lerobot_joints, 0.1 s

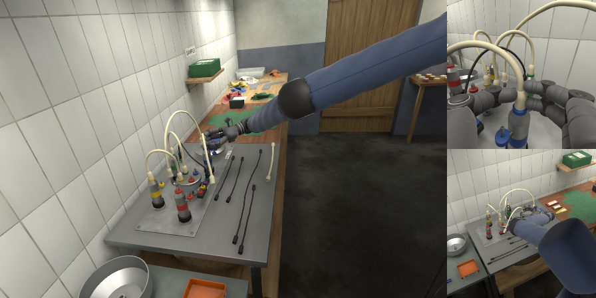R joints 72 11 119 72 -6 -97 -25, 882 -779 185, 97 20 -13, 21 -98 1, 9, tips 0 -18 158, 15 11 159, -15 16 161. Torso joints 937. Base. Camera 883 288 701, -8 -88 -47, -98 15 -12
{"j1.pos": 71.6, "j2.pos": 10.7, "j3.pos": 118.6, "j4.pos": 72.0, "j5.pos": -6.2, "j6.pos": -97.1, "j7.pos": -24.7, "grip.pos": 6, "thumb_x.pos": 0.0, "thumb_y.pos": -17.6, "thumb_z.pos": 158.2, "index_x.pos": 15.2, "index_y.pos": 11.3, "index_z.pos": 159.2, "middle_x.pos": -15.2, "middle_y.pos": 15.8, "middle_z.pos": 161.1, "t1.pos": 937.1, "forward.pos": 0.0, "left.pos": 0.0, "turn_left.pos": 0.0}

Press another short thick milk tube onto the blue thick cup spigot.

{"j1.pos": 71.5, "j2.pos": 10.6, "j3.pos": 118.4, "j4.pos": 72.1, "j5.pos": -6.1, "j6.pos": -97.0, "j7.pos": -24.6, "grip.pos": 0, "thumb_x.pos": 0.0, "thumb_y.pos": 1.1, "thumb_z.pos": 146.6, "index_x.pos": 15.2, "index_y.pos": -1.5, "index_z.pos": 151.2, "middle_x.pos": -15.2, "middle_y.pos": -3.1, "middle_z.pos": 150.5, "t1.pos": 937.5, "forward.pos": 0.0, "left.pos": 0.0, "turn_left.pos": 0.0}
